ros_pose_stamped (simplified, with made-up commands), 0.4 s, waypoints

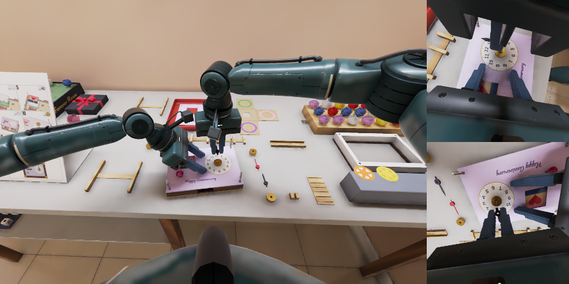R 475 -11 79, 0 -1 -100, -13 99 -1, 11. L 455 37 44, 8 -65 -76, -99 -12 0, 50. Base. Head 0 44. Camera 109 0 458, 72 0 -69, 0 -100 0
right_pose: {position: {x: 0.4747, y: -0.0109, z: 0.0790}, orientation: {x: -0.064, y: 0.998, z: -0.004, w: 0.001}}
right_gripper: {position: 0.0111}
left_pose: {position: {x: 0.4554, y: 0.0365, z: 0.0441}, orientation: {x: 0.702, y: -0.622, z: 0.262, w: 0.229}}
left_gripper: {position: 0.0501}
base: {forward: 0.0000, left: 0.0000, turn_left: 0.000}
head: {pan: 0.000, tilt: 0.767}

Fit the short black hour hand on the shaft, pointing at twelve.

right_pose: {position: {x: 0.4756, y: -0.0116, z: 0.0735}, orientation: {x: -0.064, y: 0.998, z: -0.002, w: 0.001}}
right_gripper: {position: 0.0005}
left_pose: {position: {x: 0.4554, y: 0.0363, z: 0.0304}, orientation: {x: 0.704, y: -0.624, z: 0.254, w: 0.223}}
left_gripper: {position: 0.0499}
base: {forward: 0.0000, left: -0.0001, turn_left: 0.000}
